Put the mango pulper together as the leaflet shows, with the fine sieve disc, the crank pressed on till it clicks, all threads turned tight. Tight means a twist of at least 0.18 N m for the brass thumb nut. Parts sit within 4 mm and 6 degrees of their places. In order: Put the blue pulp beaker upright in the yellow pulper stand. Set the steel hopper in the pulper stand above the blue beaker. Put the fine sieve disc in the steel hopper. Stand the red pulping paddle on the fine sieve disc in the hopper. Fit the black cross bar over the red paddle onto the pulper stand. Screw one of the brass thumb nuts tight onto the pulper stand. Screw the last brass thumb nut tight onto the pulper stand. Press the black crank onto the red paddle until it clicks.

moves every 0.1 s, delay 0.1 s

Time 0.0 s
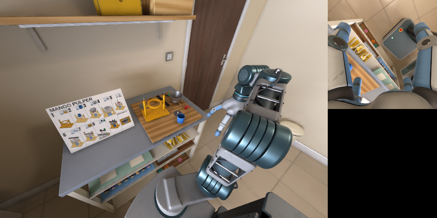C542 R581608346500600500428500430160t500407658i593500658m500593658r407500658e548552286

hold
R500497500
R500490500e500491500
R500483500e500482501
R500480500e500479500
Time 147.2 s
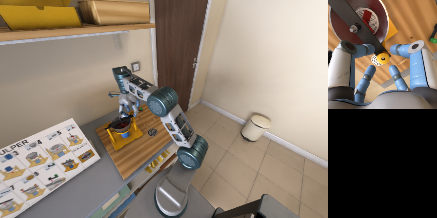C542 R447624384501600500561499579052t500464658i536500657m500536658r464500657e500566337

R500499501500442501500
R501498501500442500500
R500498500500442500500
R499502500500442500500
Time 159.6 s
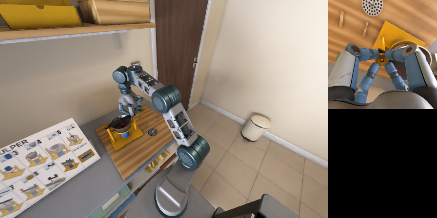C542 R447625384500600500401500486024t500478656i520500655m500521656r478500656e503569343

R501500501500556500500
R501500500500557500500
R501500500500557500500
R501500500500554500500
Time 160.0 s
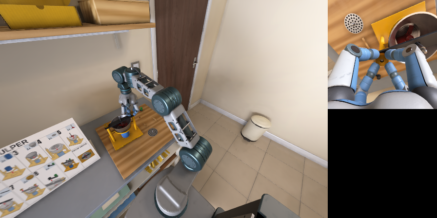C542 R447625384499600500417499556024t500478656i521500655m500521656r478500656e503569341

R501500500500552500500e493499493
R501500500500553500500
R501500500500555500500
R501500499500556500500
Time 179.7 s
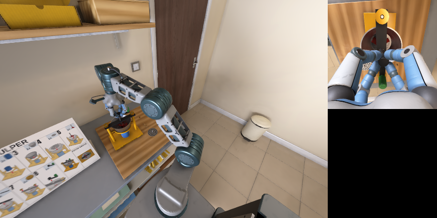C542 R431616372494600502510499599018t500484658i519500657m500522657r482500657e494566333

R500500500i489502495r513502494
R500498500t500506498i491502496m499487494r511502495
R500497500i491502496r511502495
R500497500i491502496r511502495
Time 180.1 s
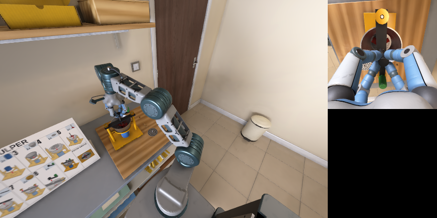C542 R431616372494600502510499599019t500484658i519500657m500522657r482500657e494566333

R500498500t500507497i491502496r511502495
R501501500500501499500i491502496r511502495
R501503500i491502496m499487494r511502495
R500504500i491502496m499487494r511502495
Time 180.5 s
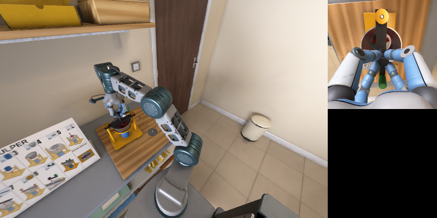C542 R431615372494600502511499599019t500484658i519500657m500522657r482500657e494565334

R500505500i491502496m499487494r511502495
R500500500i490502495m499486493r512502494
Rt500508496i488502494m499485492r513502493
Ri488502494r513502493
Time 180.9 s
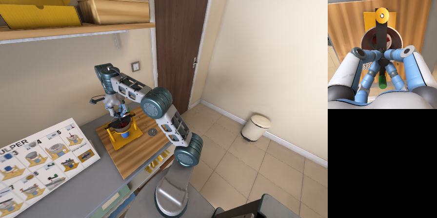C542 R431616372495600502511499599019t500484658i519500657m500522657r482500657e494565333

Ri488502494m499485493r513502494
Ri488502494m499485493r513502494
Ri488502494m499485493r513502494
Rt500507497i490502495m499485493r512502494
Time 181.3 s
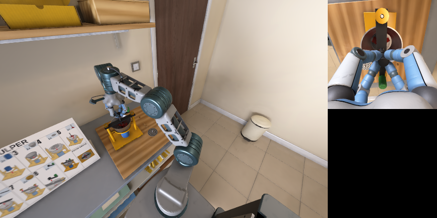C542 R431616372495600502511499599018t500484658i519500657m500522657r482500657e494565333

R500499500t500506497i491502496m499487494r511502495
R500497500i491502496m499487494r511502495
R500496500i491502496m499487494r511502495
Ri491502495m499487494r511502495
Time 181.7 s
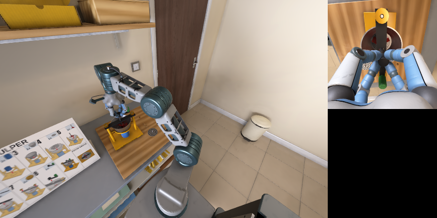C542 R431615372495600502511499599019t500484658i519500657m500522657r482500657e494564333

R500501501i491502495m499487494r511502495
R500503501i491502495m499487494r511502495
R500504500i491502496m499487494r511502495
R500505499i491502496r511502495
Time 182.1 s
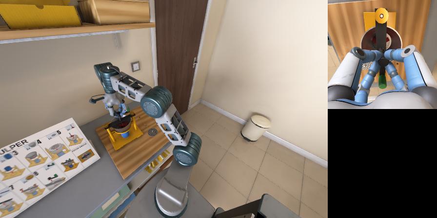C542 R431616372495600502511499599019t500484658i519500656m500522657r482500657e494565334

R500505499i491502496m499486494r511502495
R500500500t500507497i489502495m499485493r513502494
Ri488502495m499485493r513502494
Ri488502495m499484493r513502494
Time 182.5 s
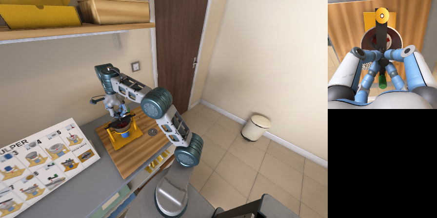C542 R431616372494600502511499599019t500484658i519500656m500522657r482500657e493565334

Ri489502495r513502494
R500500501i489502495r513502494
Ri489502494m499484492r513503493
Ri489503495m499484492r513503494
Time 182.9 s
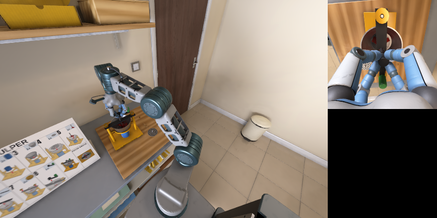C542 R431616372495600502511499599018t500484658i519500657m500521657r482500657e494565334

R500498500i489503495m499484492r513503494
R500496500i489503495m499484492r513503494
Ri489503495m499484492r513503494
R500500500i489503495m499484492r513503494
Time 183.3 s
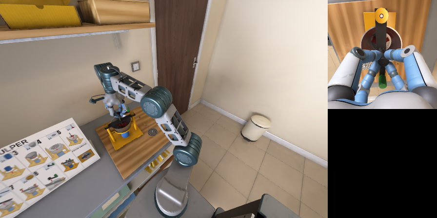C542 R431615372495600502511499599018t500484658i519500657m500521657r482500657e494564334

R500502501i489503495m499484492r513503494
R500504501i489503495m499484492r513503494
R500505500i489503495m499484492r513503494
R500505499i489503495m499484492r513503494
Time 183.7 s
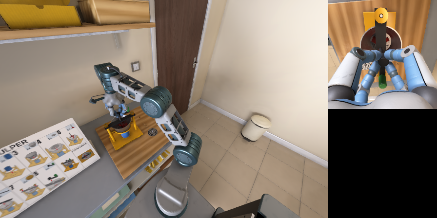C542 R431616372495600502511499599018t500484658i519500657m500521657r482500657e494565334

R500500500t500508496i487503494m499484492r514503493
Ri487503494m499484492r514503493
Ri487503493m499483491r514503492
Ri487503494m499484492r514503493
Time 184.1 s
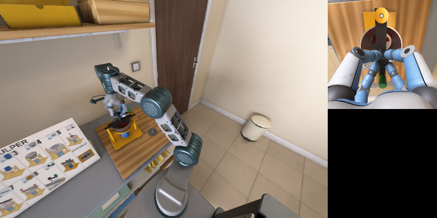C542 R431616372495600502511499599018t500484657i519500657m500521657r482500657e494565334

R500500500i487503494r514503493
Ri487503494r514503493
R500499500i487503494r514503493
R500497500i487503494r514503493
R500496500i487503494r514503493
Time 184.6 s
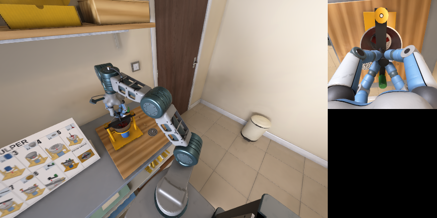C542 R431616372495600502511499599018t500484657i519500657m500521657r482500657e493565334

Ri487503494m499483492r514503493
R501500500i487503494r514503493
R500503500i487503494r514503493
R500504500i487503494r514503493
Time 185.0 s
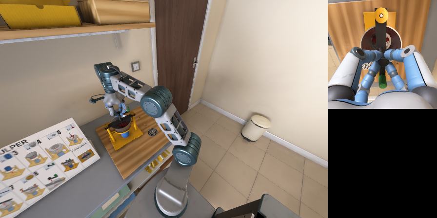C542 R431615372495600502511499599018t500484657i519500657m500521657r482500657e494564334

R500505500i487503494r514503493
R500505499i487503494r514503493
R500500500i486503493m499482491r515503492
Ri486503494r515503493
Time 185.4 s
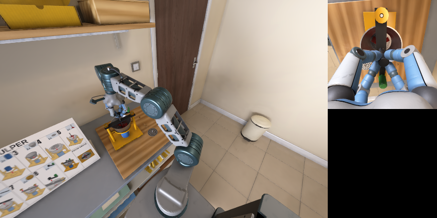C542 R431616372494600502511499599018t500484657i519500657m500521657r482500657e493565334

Ri486503494r515503493
Ri486503494r515503493
Ri486503493r515503492
Ri486503493r515503492
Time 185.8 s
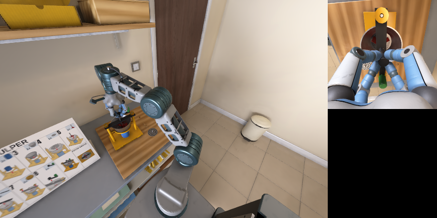C542 R431616372495600502511499599018t500484657i519500657m500521657r482500657e494565334

R500500500i486503493r515503492
R500498499501500500500i486503493r515503493
R499496498503500500500i486503493r515503493
R498495497504500499500i486503493r515503493
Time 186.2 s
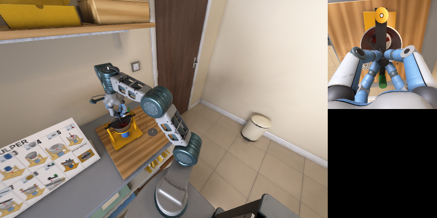C542 R431615372495600504511497599018t500484657i519500657m500521657r482500657e494562333

R499498496504500499500i486503493r515503492
R500503497503500499500t500507498i488503494m500484492r513503493
R502504499t500505498i489503495m500485493r512503494
R501505500t500505498i491503496m500486493r510503495
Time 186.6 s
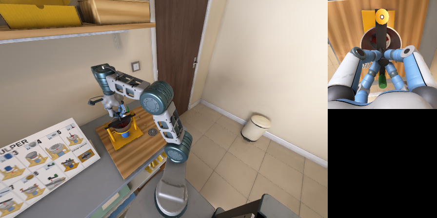C542 R431615371496600508511493599019t500484658i519500657m500521657r482500657e494557331

R499506500i491503496m500485492r510503495
R499505499i491503495r511503495
R500505500i491503496r511503495e503498500
R500505500i491503496r511503495
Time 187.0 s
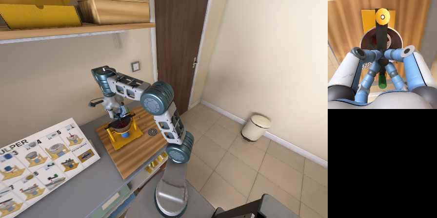C542 R431617371496600508511493599019t500484658i519500657m500521657r482500657e495558331

R500505500i491503496r511503495
R500505500i490503496r511503495
R500500500t500506497i489503494m500484492r512503494
Rt500507497i488503494r513503494
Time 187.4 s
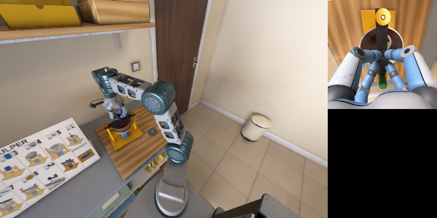C542 R431618371495600508511493599019t500484658i520500657m500521657r482500657e496557331

Ri488503494m500483492r513503494
R501500500i488503494m500484492r513503493
Ri488503494r513503493
Ri488503494r513503493
Rt500509496i485503493m500480490r515503492
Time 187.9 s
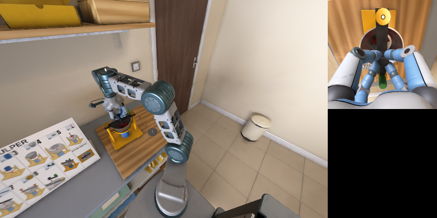C542 R431618371496600508511493599018t500484658i519500657m500521657r482500657e496557331

R500502500t500518490i473503484m500469481r528503483
R500505500t500527482i461503471m500458468r540503470
R500506500t500528481i459503468m500455465r542503467
R500508501t500530479i456503463m500452459r544503462
R500509501i456503463r544503462
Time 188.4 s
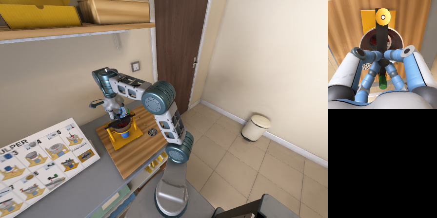C542 R431619371495600508511492599016t500486657i518500656m500521657r484500657e496557331

R500510500i456503463m500453460r543503463
R500511501t500531477m500454463r544500462
R500511501
hold
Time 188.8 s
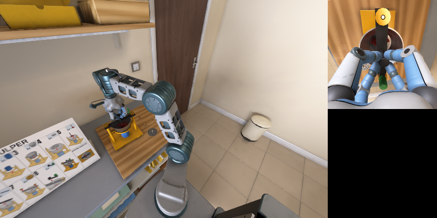C542 R431619371494599509511492599016t500486656i518500656m500521657r484500656e496557331

R500511501
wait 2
R500505501
R500500501t500524484i464500475m500462474r535500474
R500499501t500509495i487500493m500486493r513500493
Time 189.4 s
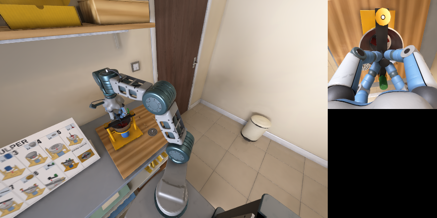C542 R431619371495599509512492599016t500486656i519500656m500521657r484500656e496557331

Rt500499500i501500500m500501500r499500500
Rt500497500i503500500m500503500r497500500
Rt500496500i505500500m500505500r496500500
Rt500483500i515500500m500514500r485500500
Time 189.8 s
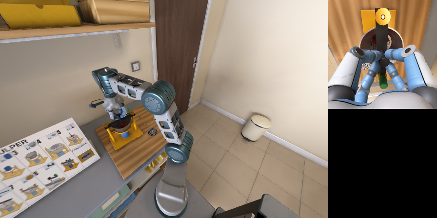C542 R431619371496600508511493599022t500483657i522500657m500524657r481500657e496557331

Rt500483500i515500500r485500500
Rt500489501i508500501m500505500r490500501
Ri501500501
hold
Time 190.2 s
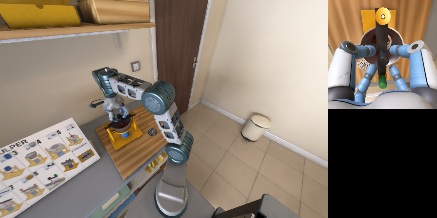C542 R431619371496600508511493599049t500467657i535500657m500536657r468500657e496557331

hold
hold
R500497500
R500487500
R500480500
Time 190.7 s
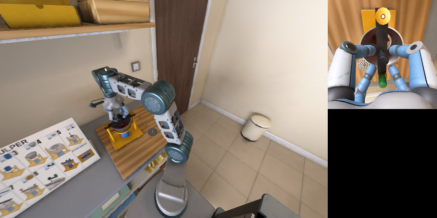C542 R431618371496600508511493599047t500467658i533500658m500533657r467500658e496557331

R499485500
Re496494495
hold
Re499494493
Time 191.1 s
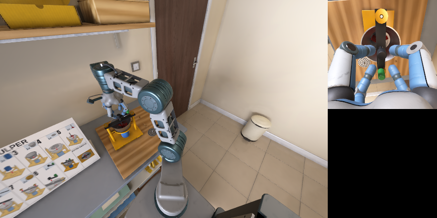C542 R431612371496600507511493599047t500467658i533500658m500533657r467500658e494555329

hold
Re496496490
Re494497488
Re493498488
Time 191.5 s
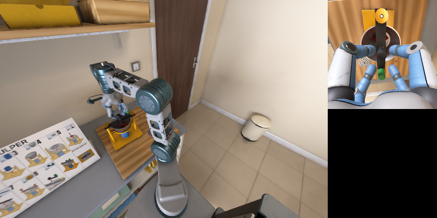C542 R431613371496600508511493599047t500467658i533500658m500533657r467500658e493553326

Re492498489
Re491499488
Re490499487
Re489500486
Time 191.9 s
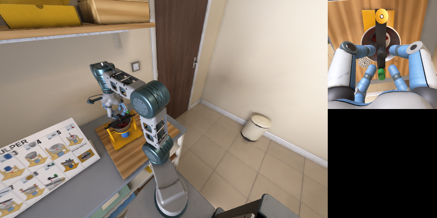C542 R431613371496600507511493599047t500467658i533500658m500533657r467500658e490552321

Re488500486
Re487500486
Re486500486
Re486500486
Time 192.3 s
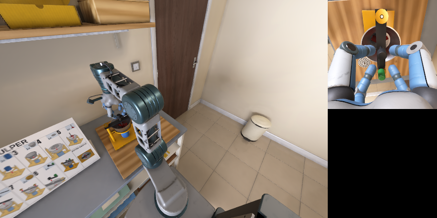C542 R431612371496600507511493599047t500467658i533500658m500533657r467500658e483552314

Re485500486
Re485500486
Re485500487
Re484500488
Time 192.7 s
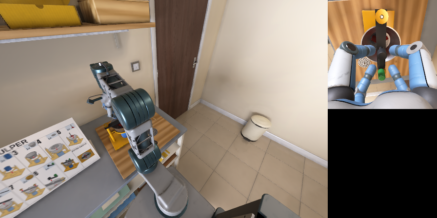C542 R431613371496600507511493599047t500467658i533500658m500533657r467500658e479552310

Re484500488
Re485500489
R503493497t500491500i509500500m500509500r491500500e489500489
R509476489500500499500t500486500i514500500m500514500r486500500e495500486
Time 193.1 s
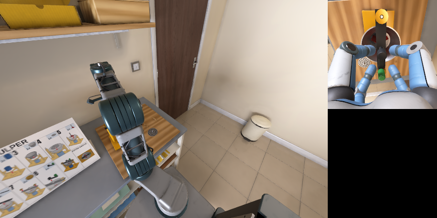C542 R431612371496600507511493599048t500467658i533500658m500534657r467500658e472552305

R518465479499500499500r487500500e496500477
R529472465497500499500t500493500e504500465
R539485454496500498500
R542494451496500497500
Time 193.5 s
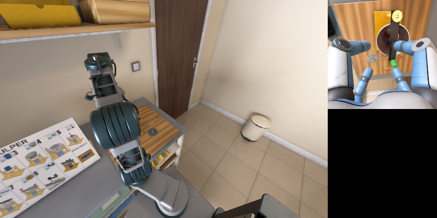C542 R441601359497600505511495599075t500453658i546500658m500547657r453500658e472552295

R539497455496500497500
R530499464496500498500
R521500476
R511500488
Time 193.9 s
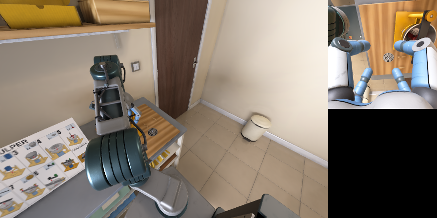C542 R455599342499600501511499599076t500453658i547500658m500547657r453500658e478555277

hold
hold
R501500501499500499500
R501500500
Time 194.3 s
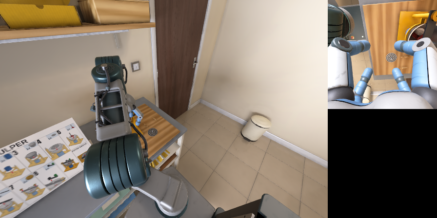C542 R457599340499600500511500599076t500453658i547500658m500547657r453500658e479556275

hold
hold
hold
hold
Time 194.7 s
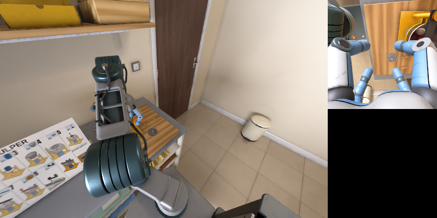C542 R457599340500600500511500599076t500453658i547500658m500547657r453500658e478556275

hold
hold
hold
hold
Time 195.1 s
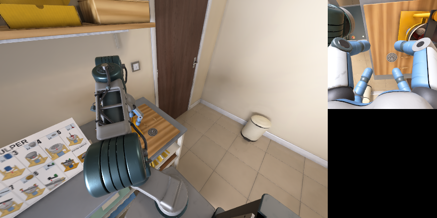C542 R457599340500600500511500599076t500453658i547500658m500547657r453500658e478556275

done
